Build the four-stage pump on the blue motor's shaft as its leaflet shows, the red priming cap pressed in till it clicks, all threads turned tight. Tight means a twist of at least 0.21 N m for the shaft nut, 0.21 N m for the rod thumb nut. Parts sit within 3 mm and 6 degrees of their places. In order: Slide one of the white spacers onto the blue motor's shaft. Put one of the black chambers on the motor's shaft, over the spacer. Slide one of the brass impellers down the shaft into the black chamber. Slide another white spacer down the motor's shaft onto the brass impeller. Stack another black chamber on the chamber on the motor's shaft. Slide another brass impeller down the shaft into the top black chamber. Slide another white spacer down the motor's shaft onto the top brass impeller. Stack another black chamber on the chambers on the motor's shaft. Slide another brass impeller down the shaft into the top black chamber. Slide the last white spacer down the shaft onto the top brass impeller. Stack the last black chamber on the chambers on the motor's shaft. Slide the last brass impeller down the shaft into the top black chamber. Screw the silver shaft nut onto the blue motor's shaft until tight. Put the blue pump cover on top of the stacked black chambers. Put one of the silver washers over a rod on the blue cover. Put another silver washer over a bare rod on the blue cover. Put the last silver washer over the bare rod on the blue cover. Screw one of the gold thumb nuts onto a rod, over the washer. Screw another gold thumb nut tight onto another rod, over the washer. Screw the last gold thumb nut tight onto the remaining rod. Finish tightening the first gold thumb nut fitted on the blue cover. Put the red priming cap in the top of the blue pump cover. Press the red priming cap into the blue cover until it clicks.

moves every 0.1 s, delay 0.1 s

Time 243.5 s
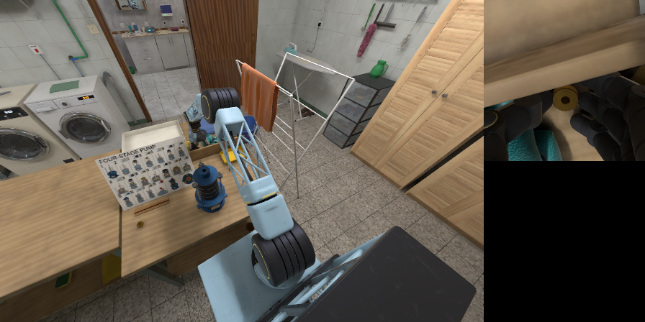C547 R426701466500600500401500488027t500475676i530519678m500525678r470519678e482571384

Rt500510496i500496498m500492498r500496498
Rt500509497i500497499r500497499
Rm500494499
hold
hold
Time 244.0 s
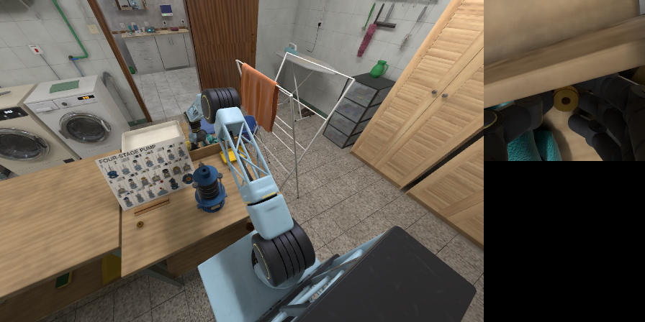C547 R426702466500600500401500488024t500477675i530516676m500524678r470516676e482572384

R499496500
R499489499
R499477500m500491498
R500466500
R501454501
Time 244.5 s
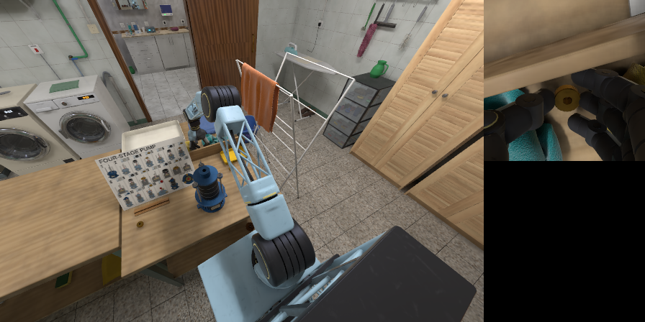C547 R426696465500600500401500488024t500478675i530516676m500526679r470516676e483569383

R501448499
R501443498
R501442496i500499500m500489497r500499500
R502443493
R503444489
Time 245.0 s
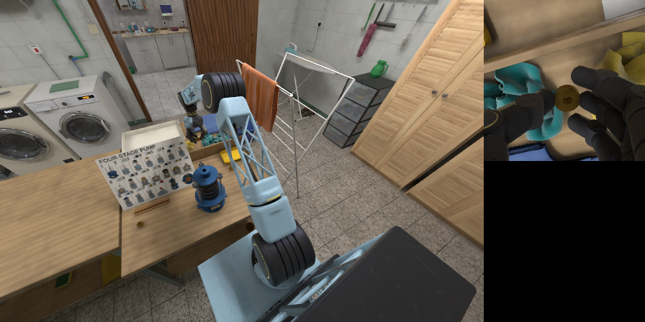C547 R426666464499600501401499488024t500478675i530515676m500526679r470515676e487554375

R504445484
R506446480
R508449474
R509452470
R510456465
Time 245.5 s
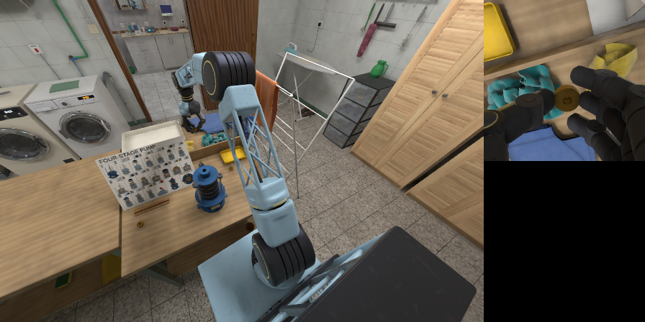C547 R429642455499600501401499488024t500478675i530515676m500526679r470515676e492541365

R512459461
R514464457
R515469453
R515475450
R516480448
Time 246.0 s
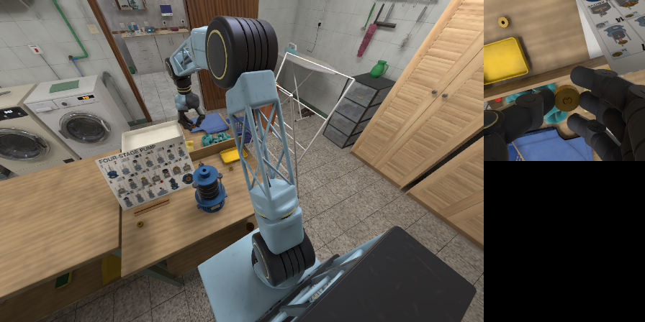C547 R435624434499600501401499488024t500478675i530515676m500526679r470515676e501523346

R516485447
R517490446
R517494445
R517498445
R517503445
